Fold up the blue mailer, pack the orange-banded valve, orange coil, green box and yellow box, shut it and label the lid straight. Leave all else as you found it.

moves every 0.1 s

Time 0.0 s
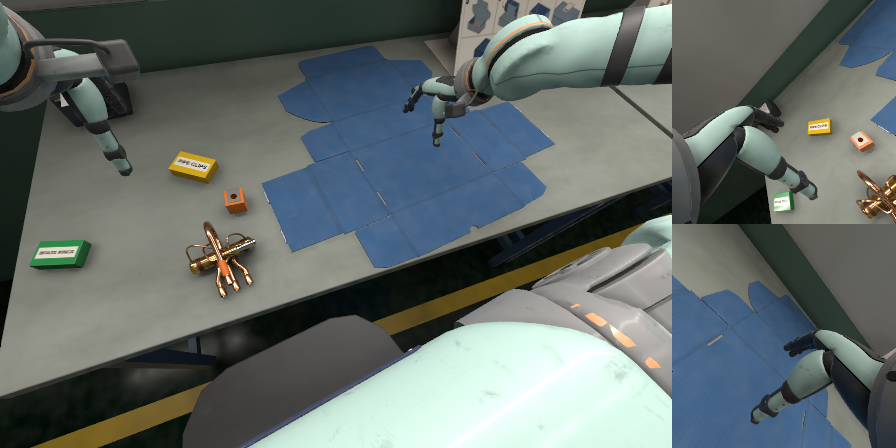C562 R544591358500600500457500590081t513490603i518589604m503590605e608515297 L439559311500600500543500410081t513510603i518411604m503410605e383528257 E474554

R500498498 L500499498
R500495498e503502500 L500495498e500489496
R501488498e507503499 L500488498e502469489
R501479497501500500500e514508498 L500480497501500500500e504456485
R502473496e515508497 L500474496e506454484
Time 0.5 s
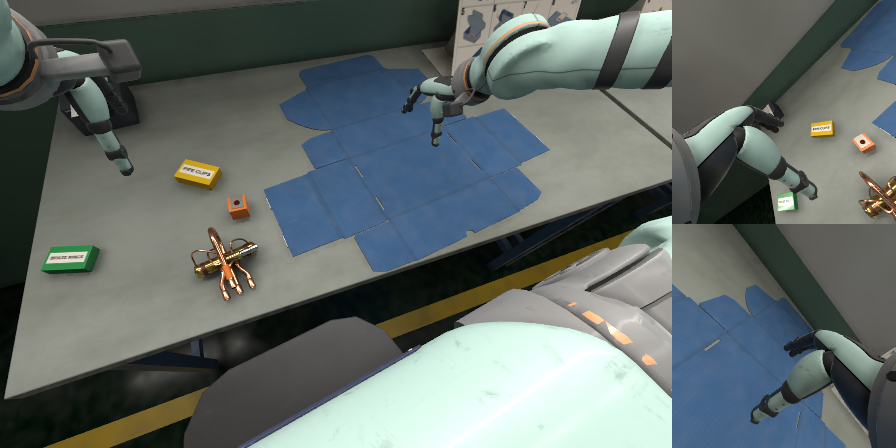C561 R543590361500600500457500590081t513490603i518589604m503590605e609520298 L438558313500600500543500410081t513510603i518411604m503410605e383521255 E474554

R503473496e513506498 L500473497e506460487
R501474498e511507500 L499474499e506465490
R499477499e508506501 L499477500e506468492
R499480499e505500501 L499481500e505473493
R499482499e503496501 L499482500e504476495
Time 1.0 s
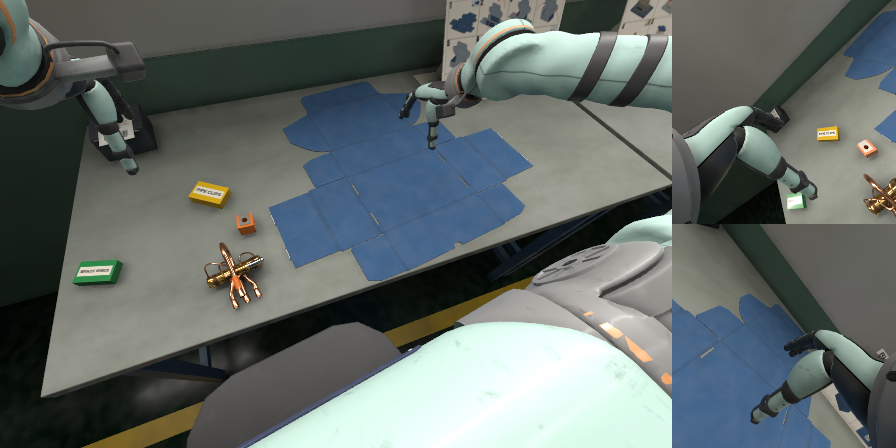C558 R540590366500600500457500590081t513490603i518589604m503590605e611533303 L435558318500600500543500410081t513510603i518411604m503410605e384514254 E474554

R500481499e502493501 L499482499e505474495
R500484499e501494502 L499485498e505474496
Re500497503 L499492498500500500500e503483497
R499498499500500500500 L499498499e502493499
R499500499
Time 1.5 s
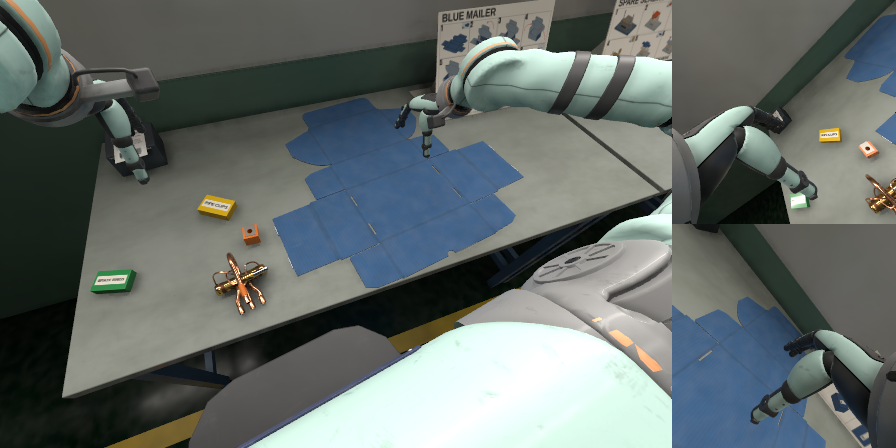C557 R539594369500600500457500590081t513490603i518589604m503590605e610538307 L434562321500600500543500410081t513510603i518411604m503410605e384511255 E474554

hold
hold
hold
E512496
E538486
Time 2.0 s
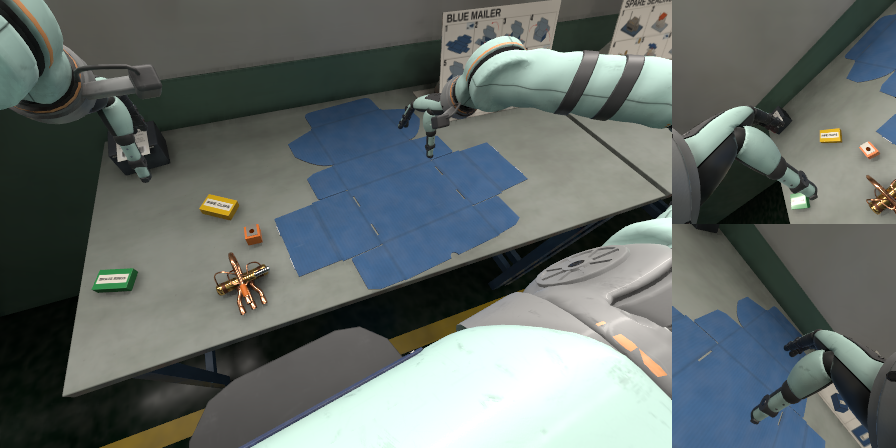C557 R542593367500600500459500591081t513490603i518589604m503590605e612537303 L436561323500600500541500409081t513510603i518411604m503410605e385510257 E476554

E568476
E587469
E585470
E562478
hold
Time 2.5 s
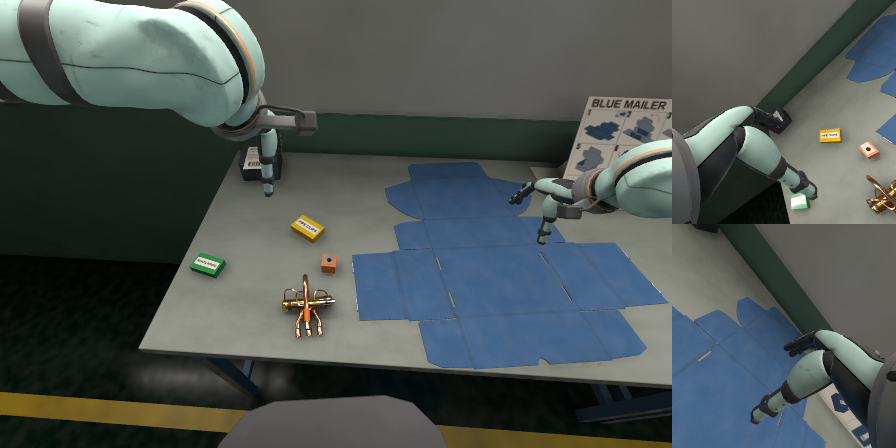C549 R590595337500600500497500600081t513490603i518589604m503590605e629539251 L475564337500600500503500400081t513510603i518411604m503410605e402513296 E498546

hold
hold
hold
hold
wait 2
B499497500
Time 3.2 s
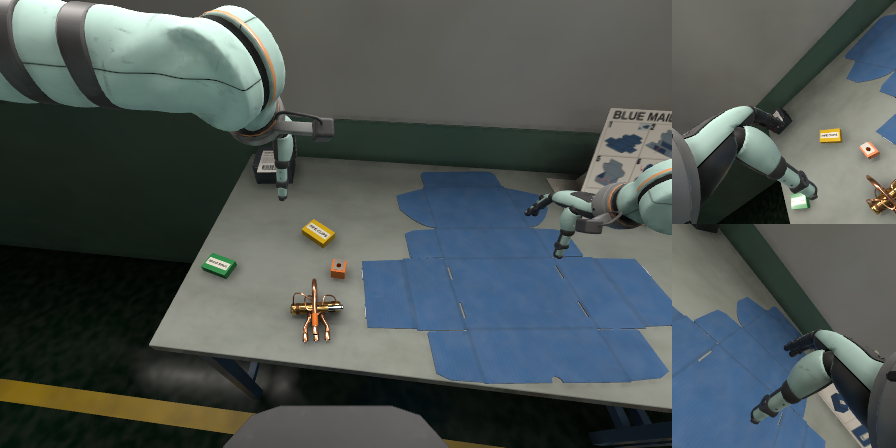C548 R593595334500600500500500600081t513490603i518589604m503590605e630539247 L478564337500600500500500400081t513510603i518411604m503410605e404513298 E500545

B497490500
B495482500
B492473500
B489464500
B487457501
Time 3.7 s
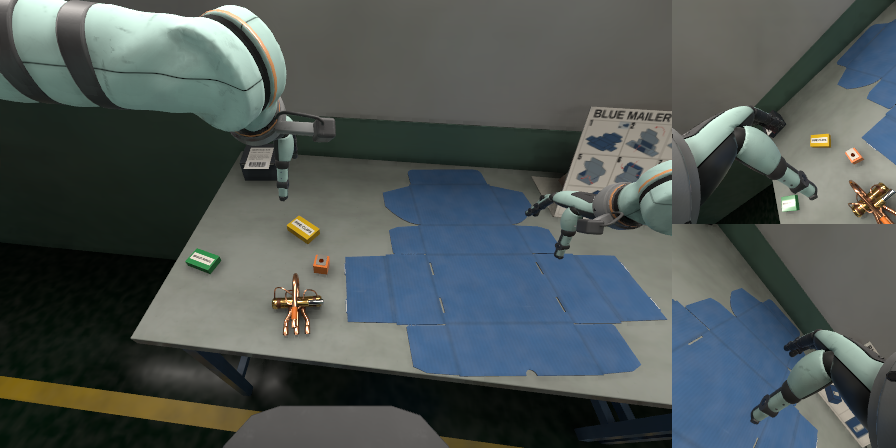C548 R593595334500600500500500600081t513490603i518589604m503590605e629539247 L478564337500600500500500400081t513510603i518411604m503410605e403512299 E500545

B486450501
B484445500
B482440500
B481437501
B481436501
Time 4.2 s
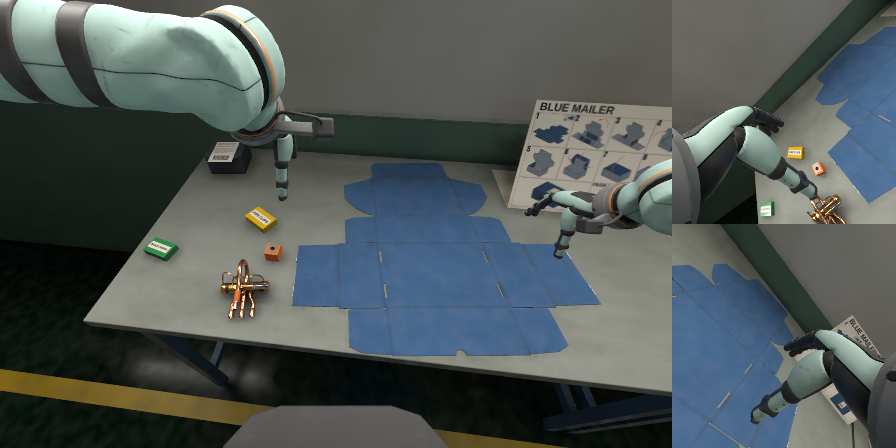C548 R593595334500600500500500600081t513490603i518589604m503590605e627539248 L478564337500600500500500400081t513510603i518411604m503410605e401513299 E500545

B481435500
B481434500
B481436501
B482439501
B483444500
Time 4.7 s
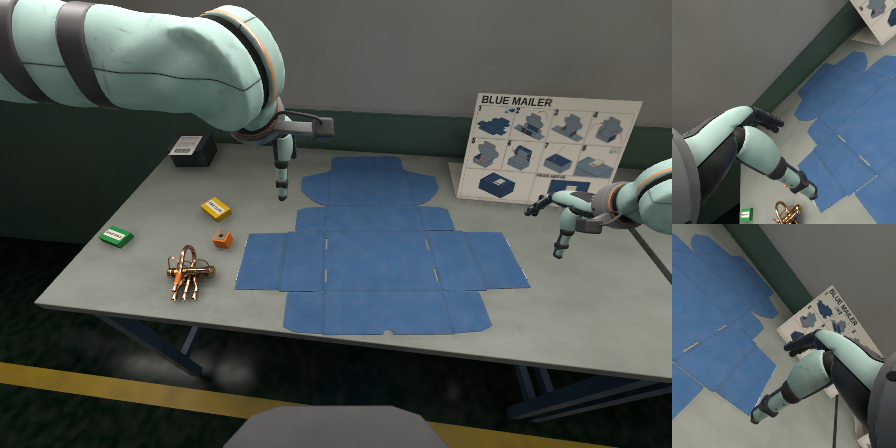C548 R592595334500600500500500600081t513490603i518589604m503590605e626540248 L477563337500600500500500400081t513510603i518411604m503410605e400513300 E500545

B485449500
B487455500
B489462501
B491470501
B494478500
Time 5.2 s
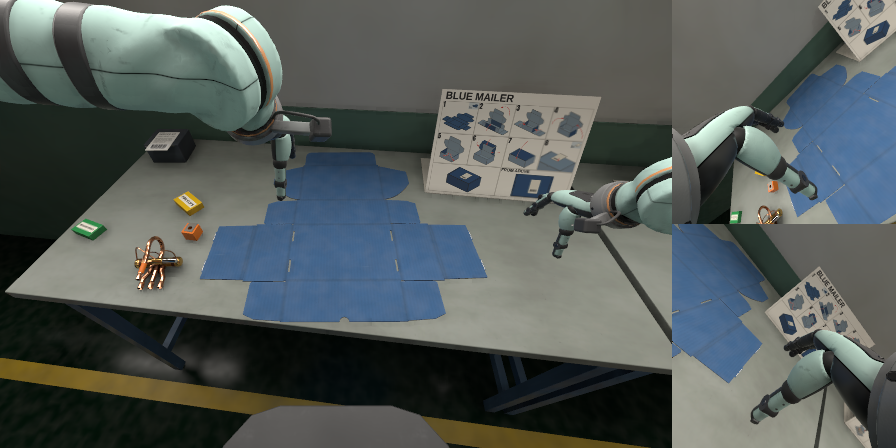C548 R592595334499600500500500600081t513490603i518589604m503590605e627540248 L477563338500600500500500400081t513510603i518411604m503410605e401513299 E500545

B496487500
hold
hold
hold
hold
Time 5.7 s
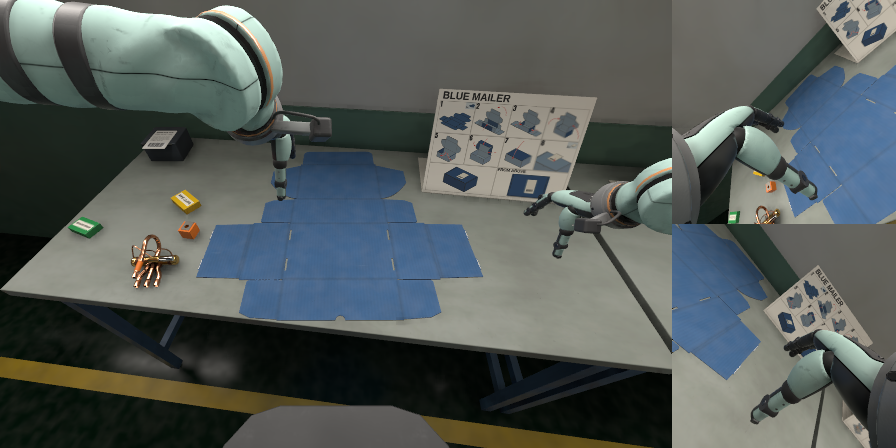C548 R593595334500600500500500600081t513490603i518589604m503590605e631540247 L477564337500600500500500400081t513510603i518411604m503410605e404513298 E500545

hold
R502499498
L501498500500501500500
L503498508501504499500
L508498520501508497500
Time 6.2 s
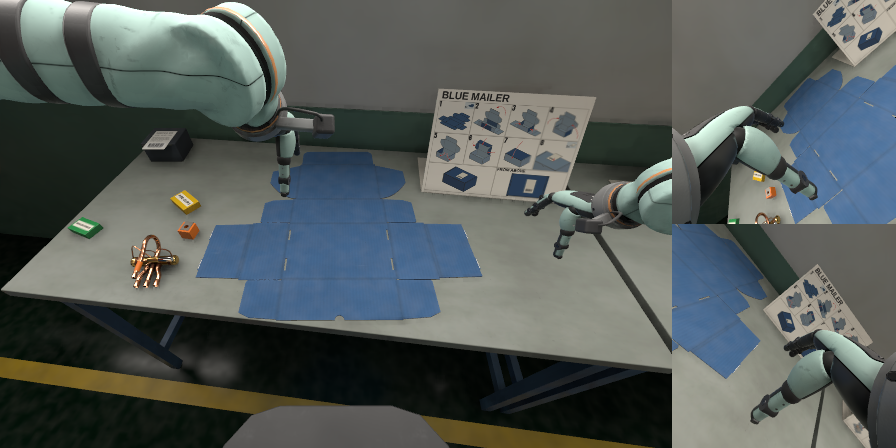C548 R592595334500600500500500600081t513490603i518589604m503590605e630539247 L479563340501600501495501400081t513510603i518411604m503410605e404514299 E500545

L512498533502512496500e504527514
L513498545505515496500e504538517
L508502556508516496500e503547518
L496509565510516496500e504555515
L480521571511513498500e502562510
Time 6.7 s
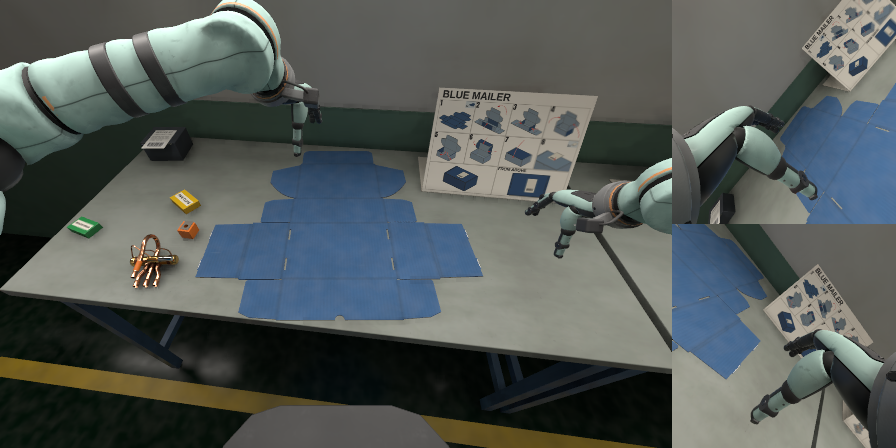C548 R592595334500600500500500600081t513490603i518589604m503590605e630539247 L482565370508599510468512406081t513510603i518411604m503410605e407534307 E500545

L461535571512509501500e501564504
L446552564511505505500e502565499
L437565551508502508500e502562493
L435571536506500510500e502554490
L441567521503499511500e502544489
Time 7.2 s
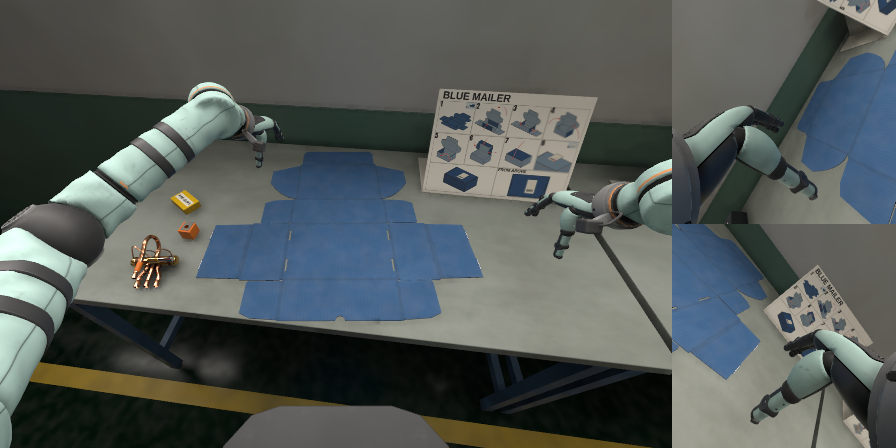C548 R593595334500600500500500600081t513490603i518589604m503590605e630539247 L453597399497598521459518410081t513510603i518411604m503410605e408566306 E500545

L454555508501499509500e502533490
L470536502501500506500e501521493
L486515499e501509497
hold
L500499499500499501500
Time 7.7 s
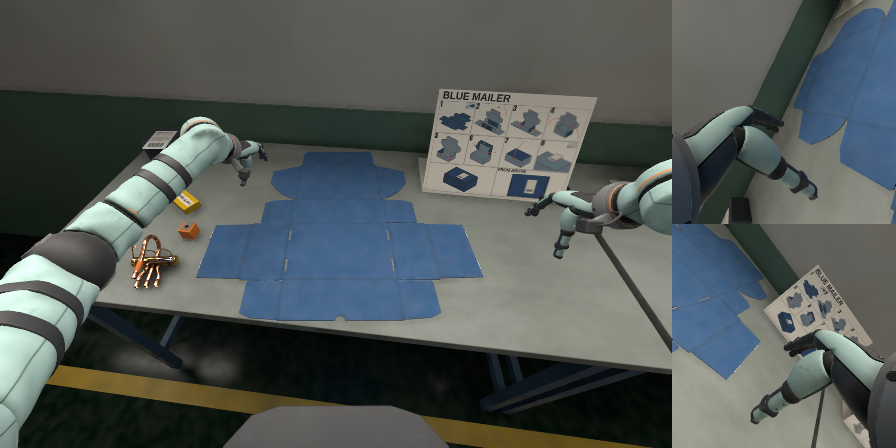C548 R593595334500600500500500600081t513490603i518589604m503590605e630539247 L442610401490597522458516410081t513510603i518411604m503410605e408576303 E500545

L500499499
hold
R500498502501500500500
R502497511503499501500
R505497524505499501500
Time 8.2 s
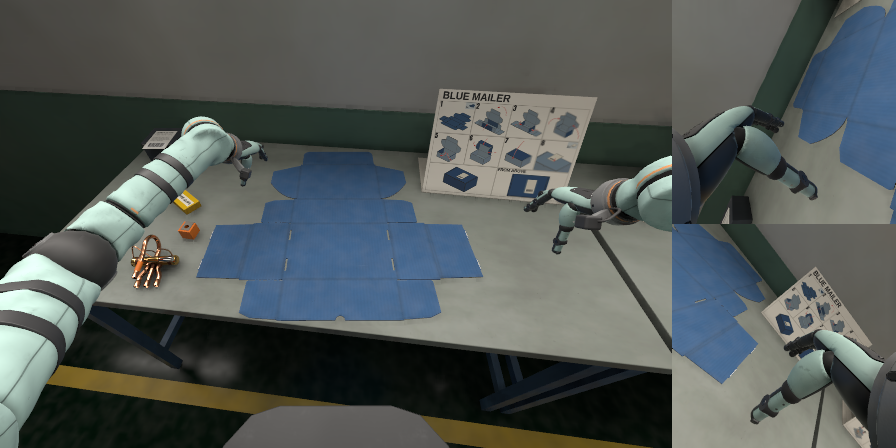C548 R594595338499600503499497600081t513490603i518589604m503590605e630541248 L442610401489597522459515410081t513510603i518411604m503410605e409576303 E500545

R506499538508498501500
R505502550509497501500
R501506558509496501500
R491511563509495499500
R477516565508493497500
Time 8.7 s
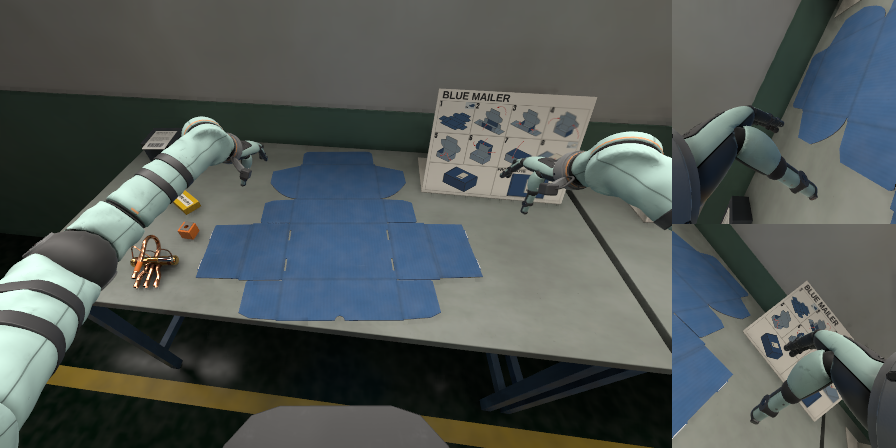C548 R593599369497599517492483598081t513490603i518589604m503590605e624563266 L442610401489597522459515410081t513510603i518411604m503410605e408576303 E500545

R462518563506490495500e456537558
R449518558504488493500e447529558
R441517549503487491500e443519552
R438513539502487490500e444510544
R442509528502488490500e449504535
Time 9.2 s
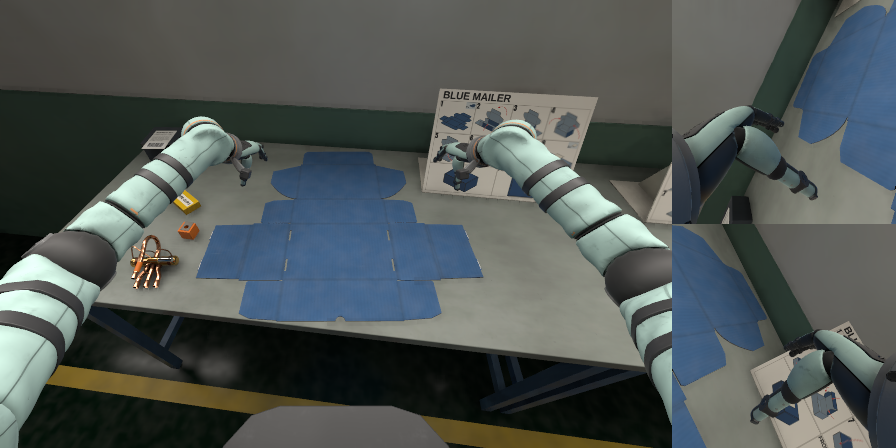C548 R565609396505598520467483593081t513490603i518589604m503590605e597575294 L442611400489597522459515410081t513510603i518411604m503410605e408575302 E500545

R452506518502490492500e458501525
R467502510501494494500e471498515
R484500503501497497500e484499508
Re494501503
R500498499
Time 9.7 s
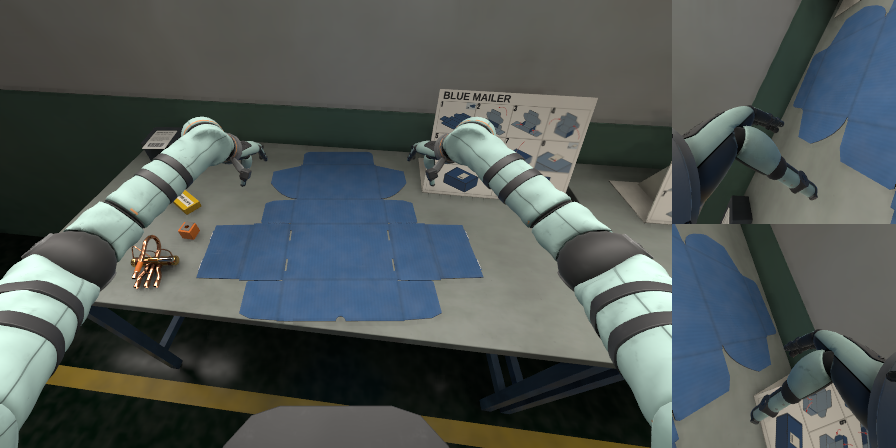C548 R553611401511597522458485589081t513490603i518589604m503590605e585575302 L442611400489597522459515410081t513510603i518411604m503410605e409576302 E500545

hold
hold
hold
R500497498
R500496497
hold
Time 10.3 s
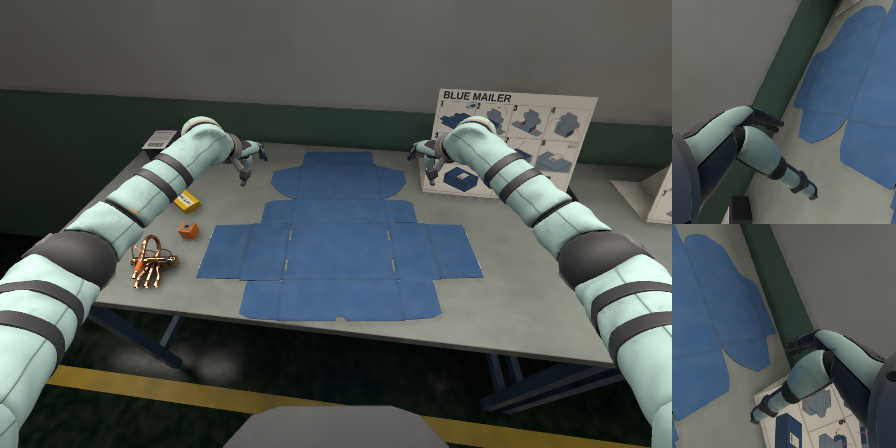C548 R553610400511597522458484589081t513490603i518589604m503590605e585575302 L442610400489597522459515410081t513510603i518411604m503410605e408576302 E500545

hold
R501514496 L502515497
R502532494 L504533496501501500500
R503544495 L503543497
R501548497 L501547498
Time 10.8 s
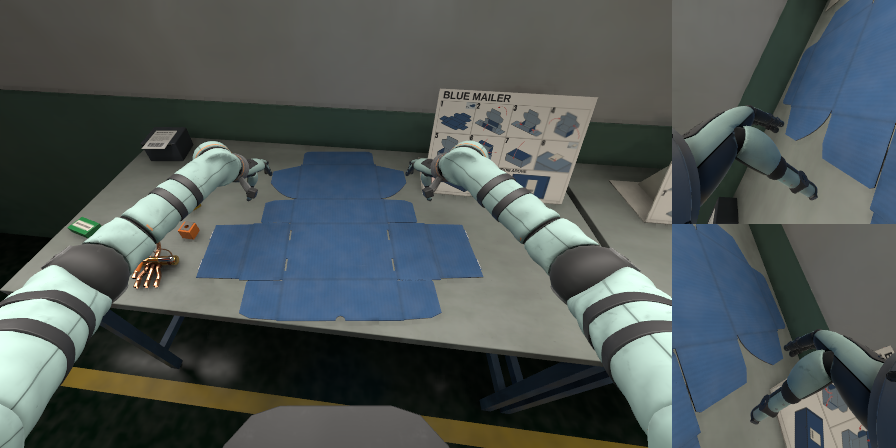C548 R554625399510597522458484589081t513490603i518589604m503590605e584581300 L443626400489597522458516411081t513510603i518411604m503410605e411581301 E500545

R500545498 L501546498
R500538498 L500538498
R500521498 L500521498
L500505498
R500498497
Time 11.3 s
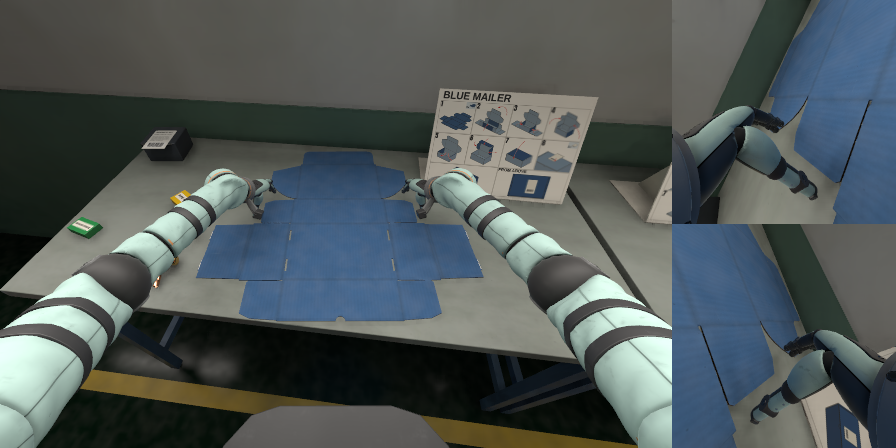C548 R554639399510597522458484589081t513490603i518589604m503590605e579586299 L443640400489597522458516411081t513510603i518411604m503410605e417586300 E500545

hold
hold
hold
L501497498
L501496497
hold
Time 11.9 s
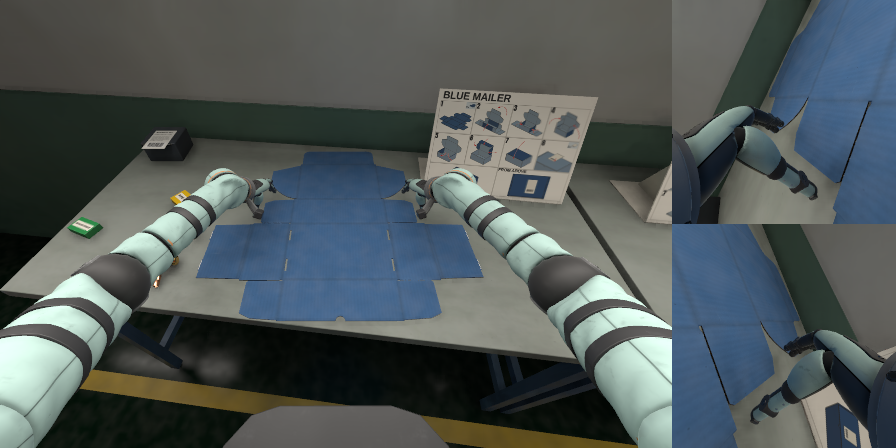C548 R554639399510597522458484589081t513490603i518589604m503590605e579586299 L444639399489597522458516411081t513510603i518411604m503410605e416586300 E500545

hold
hold
R500499498 L500499498
R499501498 L501501498
R499502498 L501502497
R499503498 L500502498
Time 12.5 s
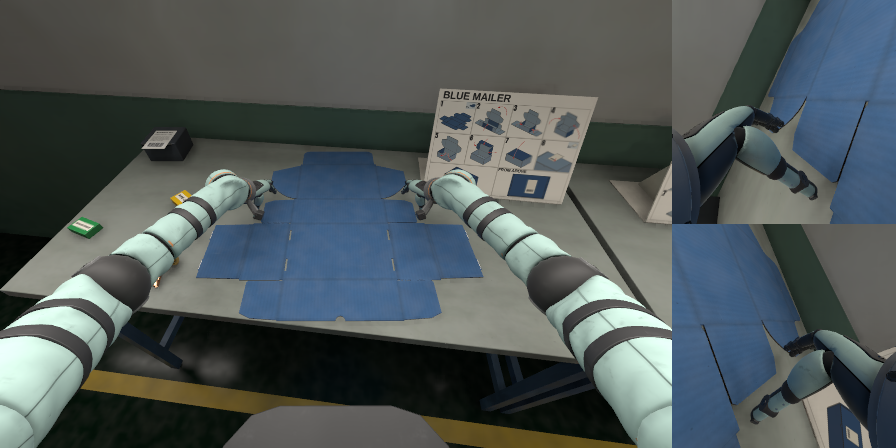C548 R554640399510597522458484589081t513490603i518589604m503590605e578586299 L444640399489597522458516411081t513510603i518411604m503410605e417586300 E500545

R499503497 L500503498
R499503498 L501503498
R500503498 L500503498
R500503498 L500503498
R499503498 L501503498
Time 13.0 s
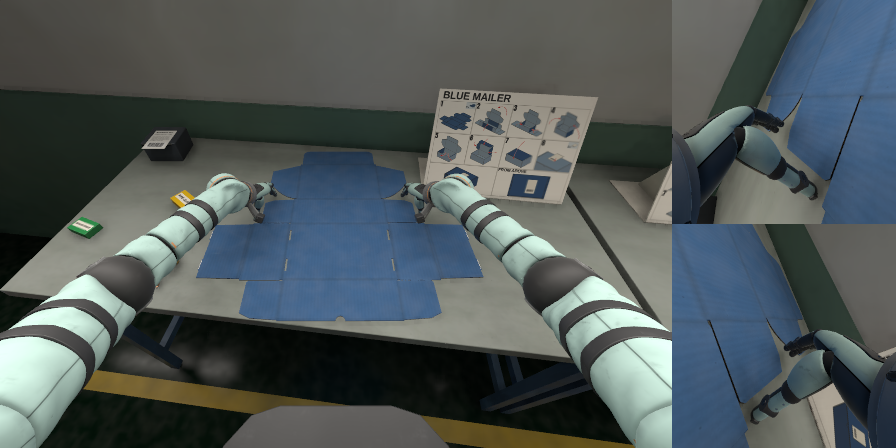C548 R554643399510597522458484589081t512489603i518589604m503590605e577587299 L444643399489597523458516411081t512511603i518411604m503410605e418587300 E500545

R500504498 L500504498
R500498499 L500498499
R501498499t502500500 L499498499t502500500
Rt502500500
hold
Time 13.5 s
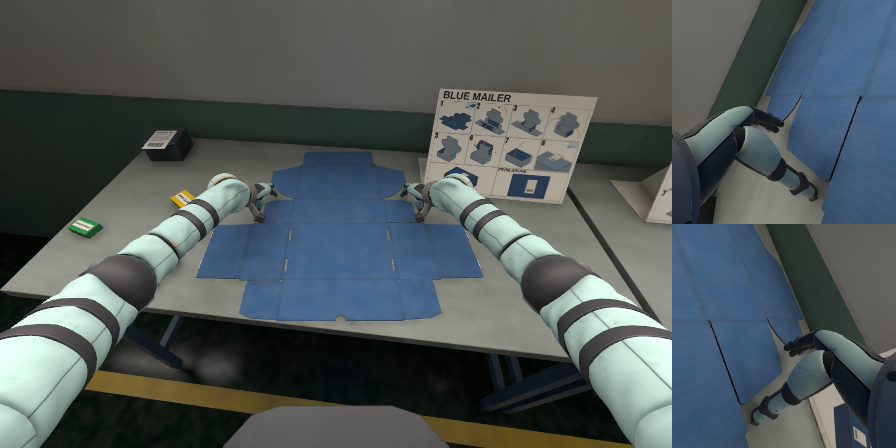C548 R554643399511597522458485589081t512488603i518589604m503590605e577587300 L444643399489597522458516411081t512511603i518411604m503410605e418587300 E500545

Rt502501501
hold
hold
R497499495t501501500 L503499495
R492500490500500499500 L508499490
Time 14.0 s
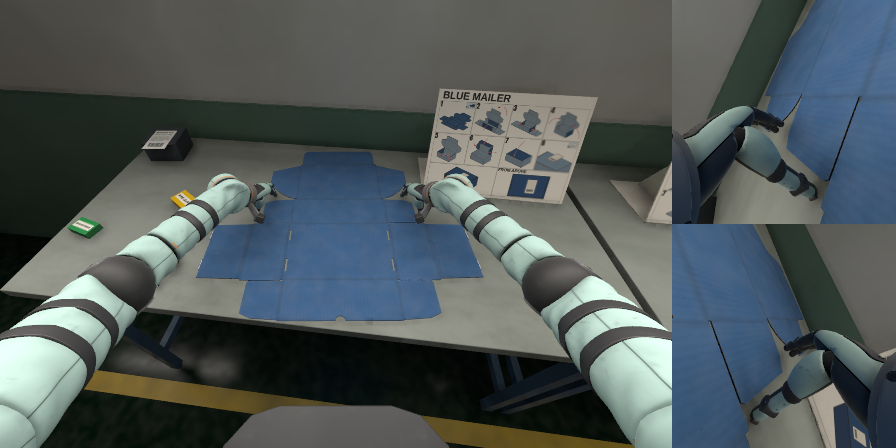C548 R553643398511597522458485589081t512489603i518589604m503590605e577587299 L444643399489597522458516411081t512511603i518411604m503410605e418587300 E500545

R492501486 L508499486
R495500485t503500501 L503499485500500499500t502499500
R497500482 L500500483
R498500478t505499500 L499500478
R498500474 L498500474t503501500
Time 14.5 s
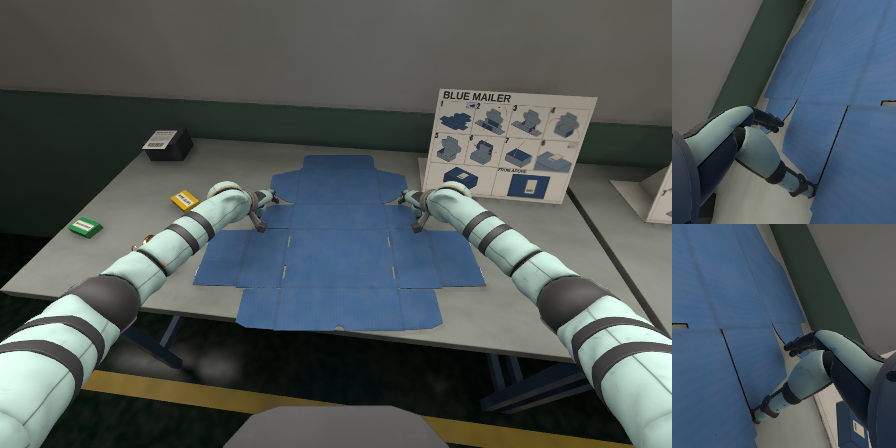C548 R551643390512597522458485589081t511491603i518589604m503590605e584592293 L446643390489597522458516411081t512509603i518411604m503410605e410592294 E500545

R498500473 L498500473
R498500473 L498500473t503502499
R498500473 L498500474t503501499
R498501474t504499500 L498500474t503501499
R498501474t504499499 L498500474t503499500
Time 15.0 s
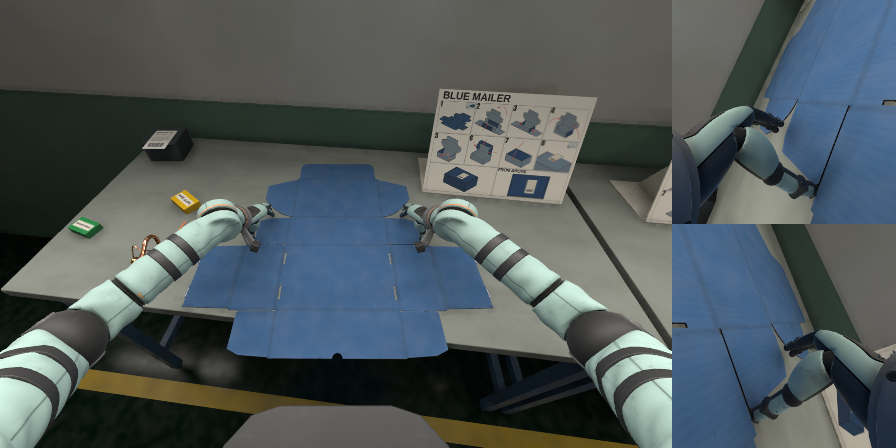C548 R550643376512597522458485589081t512490603i518589604m503590605e592598283 L445643377489597522458516411081t513509603i518411604m503410605e401598283 E500545

R498500477 L498500477t502499500
R499500482t504499499 L499500482t503499500
R499500489t504499499 L500500489t505499500
R499500495t502499500 L500500495t505499500
Rt504500500
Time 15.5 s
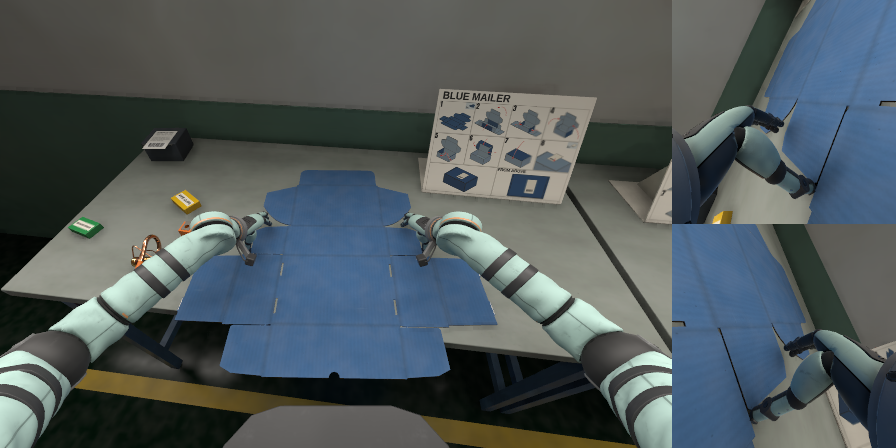C548 R549643369512597522458485589081t514489602i518589604m503590605e595600277 L444643369489597522458516411081t513507603i518411604m503410605e397600278 E500545

Rt502501500
Rt504501500
Rt501502500 B498500498
Rt502502500 B490503487
B477508471
Rt501500500 Lt507500501 B468511461
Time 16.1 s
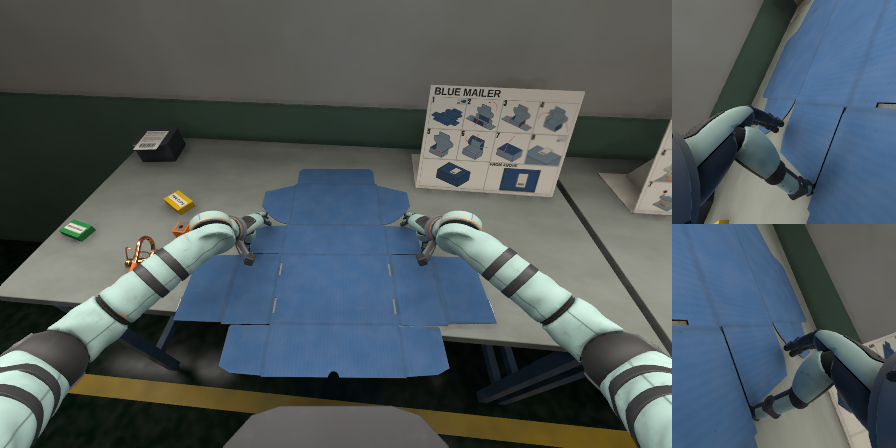C549 R549643368511597521458486589081t513492602i518589604m503590605e595600275 L444643368489597521458515411081t510507602i518411604m503410605e397599275 E500545

Rt503499500 B469510462
Rt503499499 Lt508500500 B480506475
Rt501499500
Rt499498501 Lt502500500
Rt498498501
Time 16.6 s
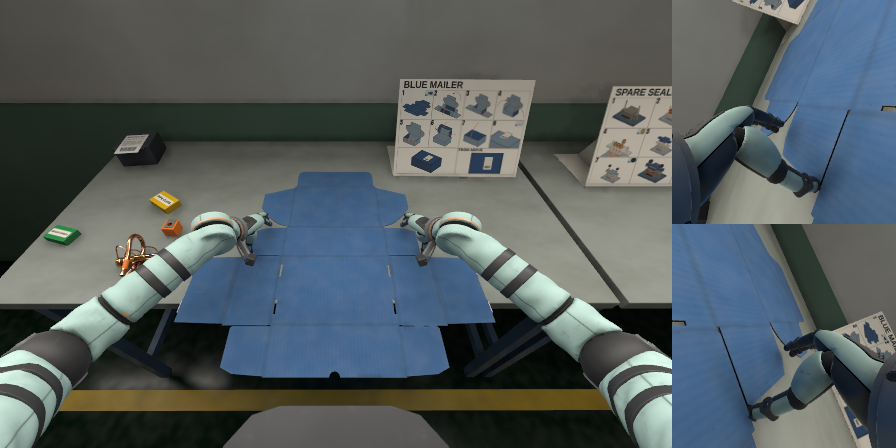C548 R549642370511597522458485589081t516487602i518589604m503590605e595600280 L445642370490597522458516411081t518509602i518411604m503410605e398600280 E500545

Rt496502502 Lt499497501
Rt498507503 Lt497495501
Rt496508503 Lt496495501
Rt495508502 Lt495496500
Rt494507502 Lt494497500
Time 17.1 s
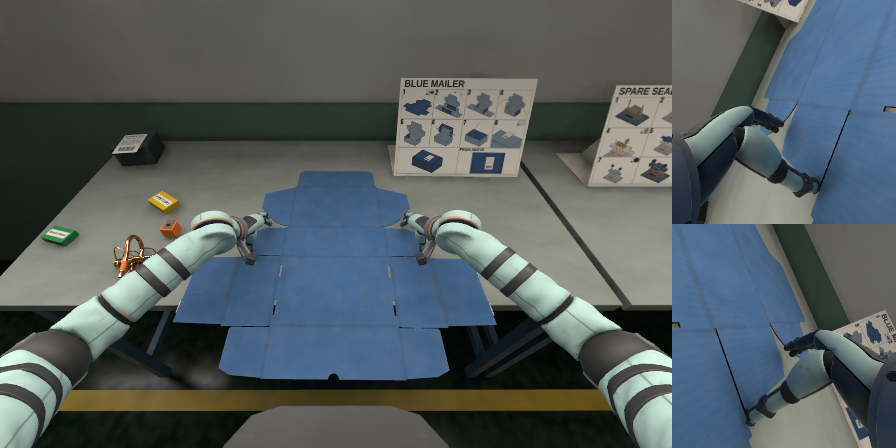C548 R549642369512597521458486590081t516486602i518589604m503590605e595600279 L445642370490597521458515410081t518508603i518411604m503410605e398600279 E500545

Rt494508502 Lt494497500
Rt494509502 Lt494498500
R500499500500500500500t495509502 L500499500500500500500t494498500
Rt495510502 Lt495498500
Rt501499500 Lt496499500
